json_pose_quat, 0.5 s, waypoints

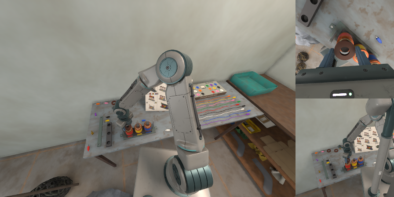R 305 337 149, 1 0 -100, 90 -44 0, 55. Base. Head 6 49. Camera 1 158 810, 66 7 -75, 10 -99 0
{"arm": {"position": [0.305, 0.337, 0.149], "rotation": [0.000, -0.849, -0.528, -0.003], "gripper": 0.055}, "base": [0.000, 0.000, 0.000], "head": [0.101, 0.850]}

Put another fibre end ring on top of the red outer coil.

{"arm": {"position": [0.305, 0.336, 0.121], "rotation": [0.002, -0.849, -0.528, -0.005], "gripper": 0.047}, "head": [0.103, 0.851]}
